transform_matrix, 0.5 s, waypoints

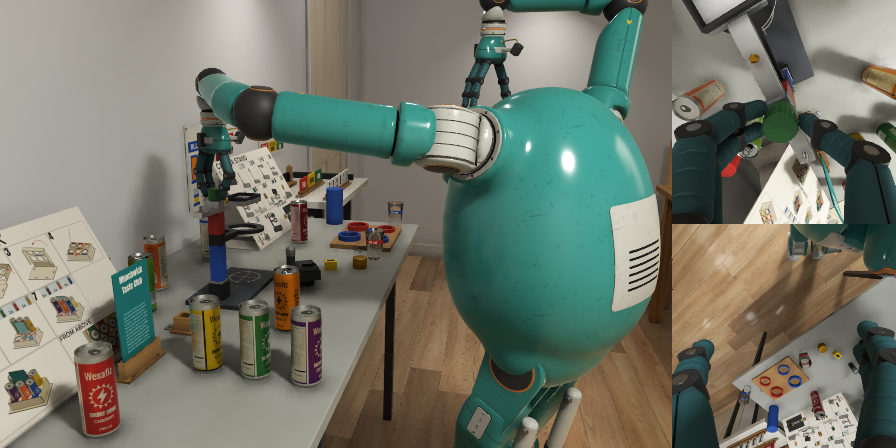R 243 -183 461, 0 0 -100, 0 100 0, 126, tips 0 -75 146, 12 74 147, -12 74 147. L 547 397 267, -1 3 -100, -99 -12 0, 29, tips 0 22 145, 12 -23 146, -12 -25 146. Base. Camera -602 1010 523, 74 -62 -25, -64 -77 0
right matrix: -1.000 0.001 0.003 0.243 0.001 1.000 -0.002 -0.183 -0.003 -0.002 -1.000 0.461; gripper: 0.126; thumb: 0.000 -0.075 0.146; index: 0.012 0.074 0.147; middle: -0.012 0.074 0.147
left matrix: 0.125 -0.992 -0.007 0.547 -0.992 -0.125 0.027 0.397 -0.027 0.004 -1.000 0.267; gripper: 0.029; thumb: 0.000 0.022 0.145; index: 0.012 -0.023 0.146; middle: -0.012 -0.025 0.146
base: 0.000 0.000 0.000

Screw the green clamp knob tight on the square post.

right matrix: -1.000 0.001 0.003 0.243 0.001 1.000 -0.003 -0.183 -0.003 -0.003 -1.000 0.461
left matrix: 0.959 -0.282 -0.003 0.550 -0.282 -0.959 0.028 0.396 -0.011 -0.026 -1.000 0.267; gripper: 0.038; thumb: 0.000 0.028 0.145; index: 0.012 -0.027 0.146; middle: -0.012 -0.027 0.146
